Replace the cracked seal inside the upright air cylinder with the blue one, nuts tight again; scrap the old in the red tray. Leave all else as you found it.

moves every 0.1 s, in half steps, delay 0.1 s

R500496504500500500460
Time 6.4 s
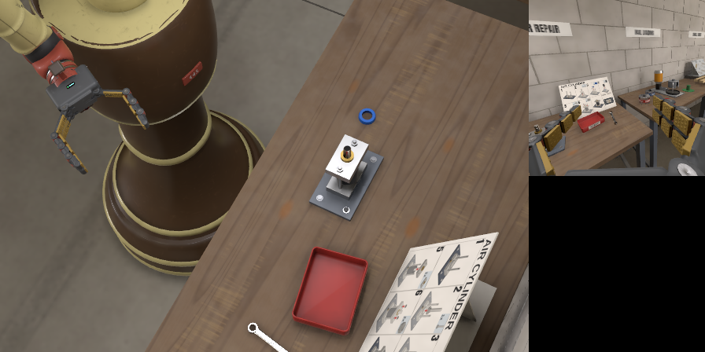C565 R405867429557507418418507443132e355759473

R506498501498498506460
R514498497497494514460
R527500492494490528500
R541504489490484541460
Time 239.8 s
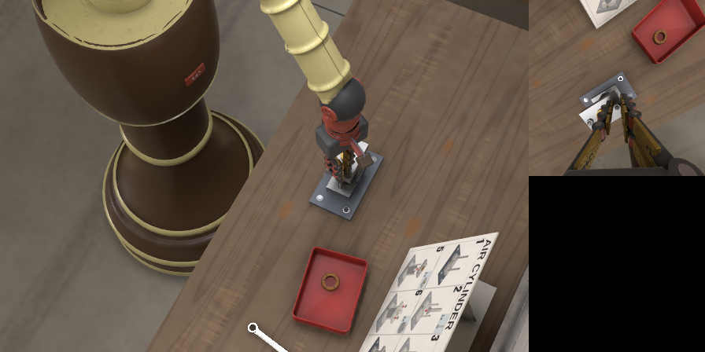C565 R513911438500600500414500450015e462758478

R490496499500620500495
R490496499500624500500
R490496501500624500500
R490496503500618500515
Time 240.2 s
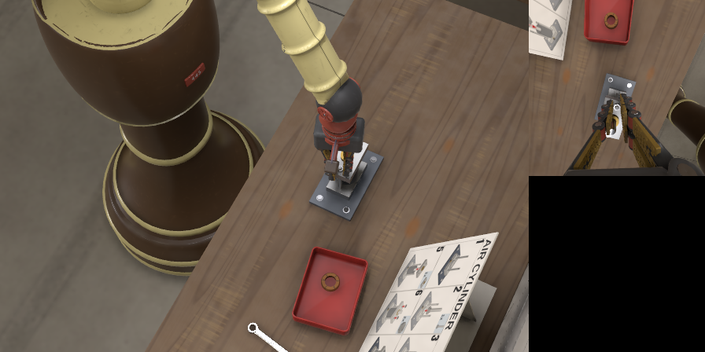C565 R512911438501600500404501527014e461757478

R492496503500592500505
R494496501500560500500
R494496501500518500500
R498498500500478500500
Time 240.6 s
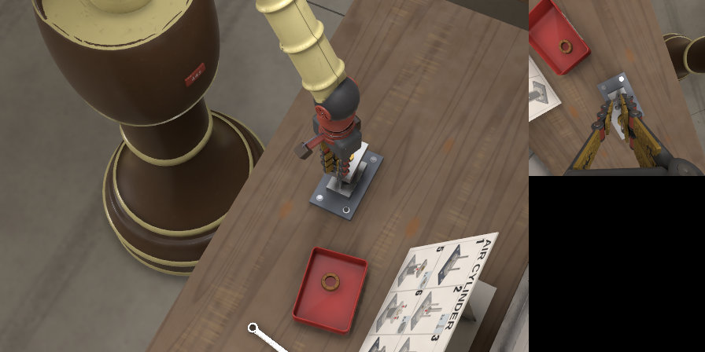C565 R511911438501600500442501581019e461757478

R500498498500432502500
R502496496500396502500
R504496498500378500500
R504498498500376500500
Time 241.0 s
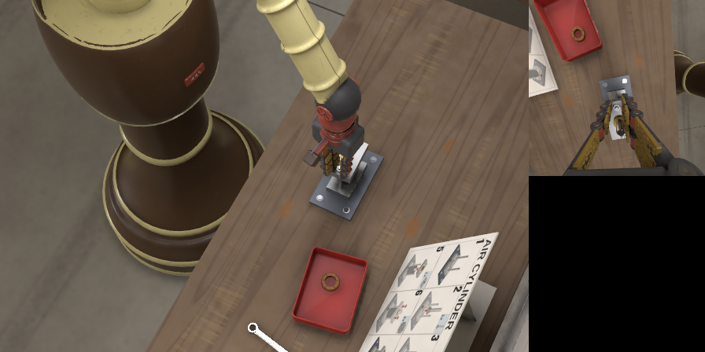C565 R511911438500600500414500551019e462757478

R504498500500376500500
R502496500500382500491
R502496502500406500500
R500496502500440500500
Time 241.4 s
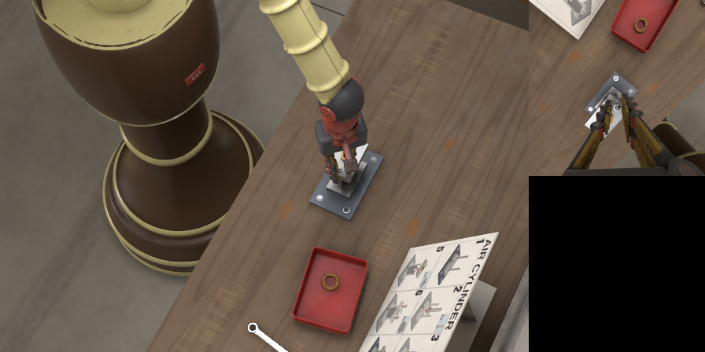C565 R513911438500600500406500466019e462758478

R498496500500484500500
R496496498500522498500
R494496498500568498500
R492496497500604500500
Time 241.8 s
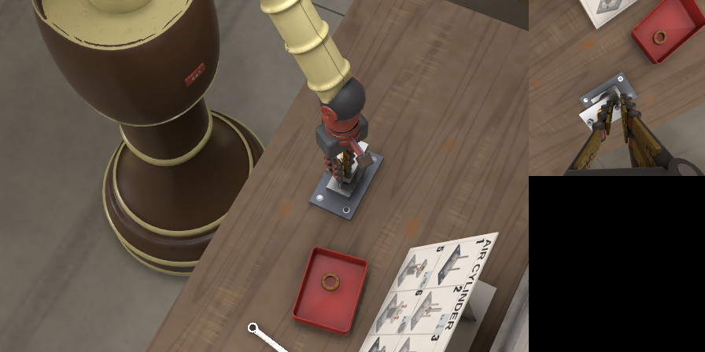C565 R513911438500600500414500450014e462758478

R490496499500620500500
R490496501500624500500
R490496501500624500500
R490496503500618500514
